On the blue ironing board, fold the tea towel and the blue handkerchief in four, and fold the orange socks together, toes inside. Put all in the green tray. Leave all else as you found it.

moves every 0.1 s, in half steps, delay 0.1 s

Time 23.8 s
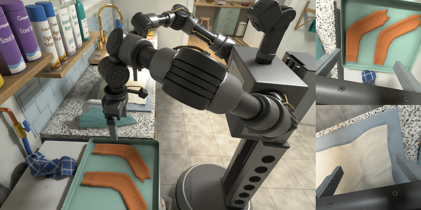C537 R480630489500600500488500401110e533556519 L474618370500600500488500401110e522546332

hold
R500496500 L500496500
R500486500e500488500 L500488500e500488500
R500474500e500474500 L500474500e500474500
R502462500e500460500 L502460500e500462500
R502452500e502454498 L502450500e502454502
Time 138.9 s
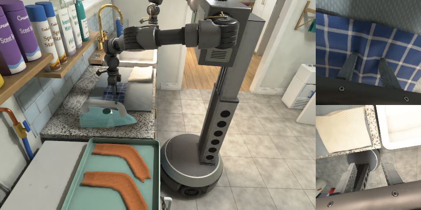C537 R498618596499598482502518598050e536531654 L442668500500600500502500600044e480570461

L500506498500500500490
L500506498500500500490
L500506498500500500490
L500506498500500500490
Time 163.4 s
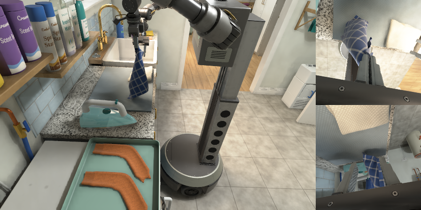C537 R480626549500574433600499499044e516552643 L479589492505598518501482598002e492508420

hold
hold
hold
hold
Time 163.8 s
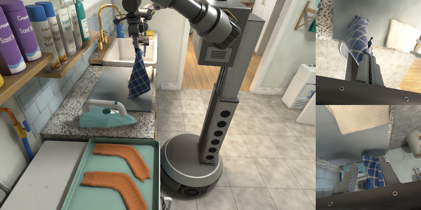C537 R480626549500574433600499499044e516552643 L479589492505598518501482598002e492508420

hold
hold
hold
hold
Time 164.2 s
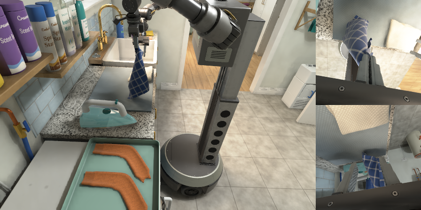C537 R480626549500574433600499499044e516552643 L479589492505598518501482598002e492508420

hold
hold
hold
hold
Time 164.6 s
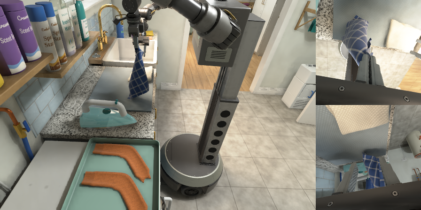C537 R480626549500574433600499499044e516552643 L479589492505598518501482598002e492508420

hold
hold
hold
hold
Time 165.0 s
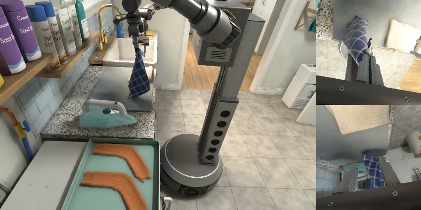C537 R480626549500574433600499499044e516552643 L479589492505598518501482598002e492508420

hold
hold
hold
hold
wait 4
